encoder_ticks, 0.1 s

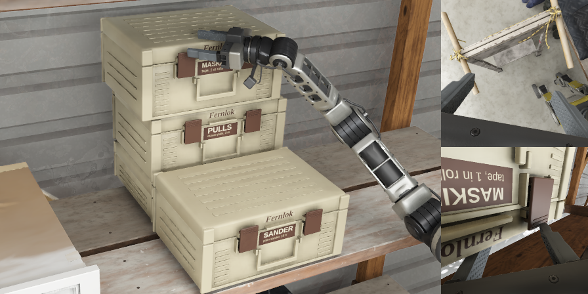R joints 153 50 -114 48 -127 58 -163, 499 -620 1612, 71 -70 -3, 67 69 -27, 71. L joints 162 38 -114 78 -48 109 0, 366 226 1438, 28 -7 -96, -62 -77 -13, 110. Torso joints 480. Camera 1235 835 2155, -44 -78 -45, -88 47 5
3784,2616,749,2599,608,2705,190,71,3892,2480,751,2938,1507,3286,2050,110,480

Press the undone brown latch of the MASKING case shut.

3787,2605,751,2596,613,2720,191,81,3892,2479,751,2937,1507,3287,2049,110,480
